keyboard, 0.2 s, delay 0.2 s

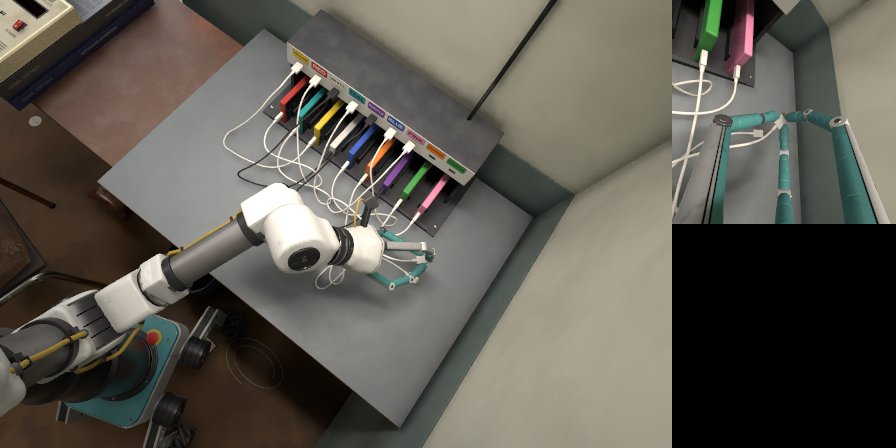R 226 744 178, 81 58 6, 36 -42 -83, 13, tips 0 -15 199, 8 5 198, -12 7 200. Base. Camera 841, 8 95 31, 100 -8 0

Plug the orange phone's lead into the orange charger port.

> a6 r4 w7 q4 x13
